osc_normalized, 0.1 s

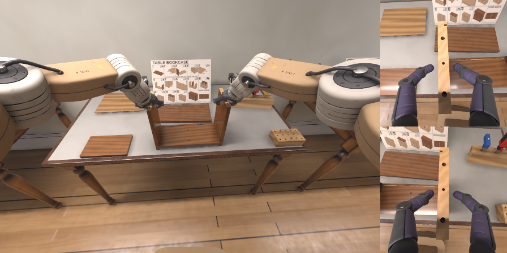R 686 -164 245, 64 5 -77, 7 -100 0, 39, tips 0 -28 146, 0 28 146. L 659 178 245, 64 5 -76, 8 -100 0, 40, tips 0 29 146, 0 -28 146. Base. Head 0 44. Camera 102 0 659, 72 0 -70, 0 -100 0

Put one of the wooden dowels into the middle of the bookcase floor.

[-0.013, 0.000, 0.019, 0.000, 0.000, 0.000, 0.38, 0.000, 0.000, 0.000, 0.000, 0.000, 0.000, -0.012, 0.000, 0.019, 0.000, 0.000, 0.000, 0.36, 0.000, 0.000, 0.000, 0.000, 0.000, 0.000, 0.000, 0.000, 0.000, 0.000, 0.000]
